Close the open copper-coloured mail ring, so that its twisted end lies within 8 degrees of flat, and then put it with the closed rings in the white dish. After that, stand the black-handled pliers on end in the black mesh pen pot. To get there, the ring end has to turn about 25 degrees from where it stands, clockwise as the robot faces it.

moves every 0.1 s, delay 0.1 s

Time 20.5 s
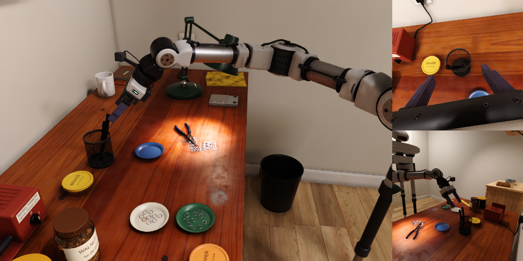C531 R441602450433574498497500600097e565573476

R534482501
R519491501
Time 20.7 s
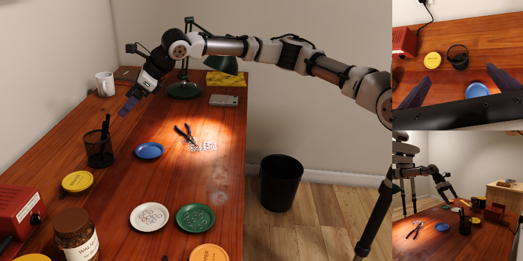C531 R449597451433574498497500600110e571570480

hold
R500501499
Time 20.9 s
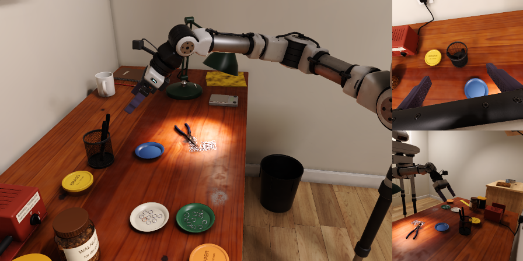C531 R452595451433574498497500600110e575570482

hold
hold
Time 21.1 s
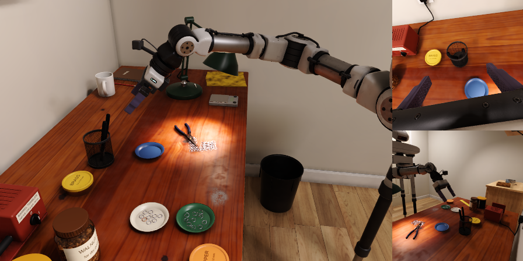C531 R452596451433574498497500600110e575569482

R500500500
hold
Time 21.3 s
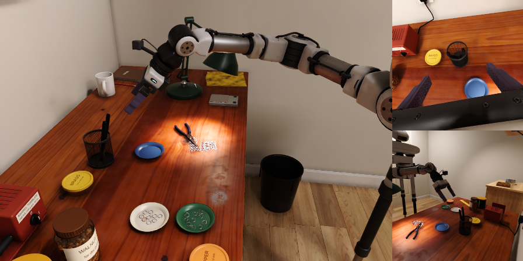C531 R452596451433574498497500600110e575570482

hold
hold
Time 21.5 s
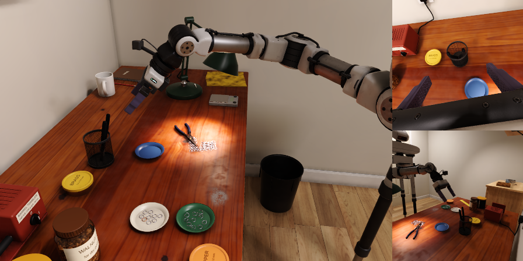C531 R452596451433574498497500600110e575570482

hold
hold
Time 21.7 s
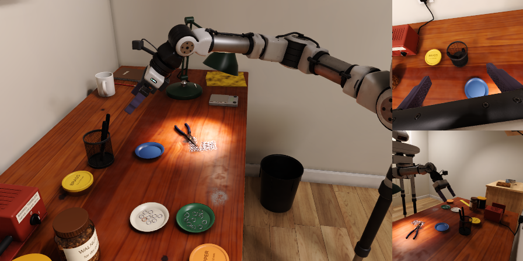C531 R452596451433574498497500600110e575570482

done
